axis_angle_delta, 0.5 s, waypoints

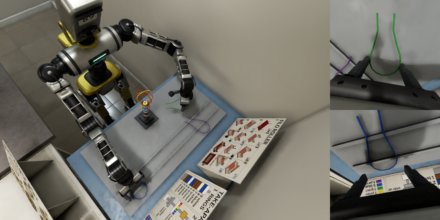R 676 -280 67, 50 -1 -87, 2 100 0, 100. L 510 246 62, 3 2 -100, -64 77 -1, 80. Base. Camera 734 -232 984, -26 35 -90, 72 69 6

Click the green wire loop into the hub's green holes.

right position: 0.0 0.0 0.0
left position: 6.0 3.2 0.1; rotation: 0.03 -0.03 -1.00 33.3; gripper: 7.1
base: 0.0 0.0 0.0
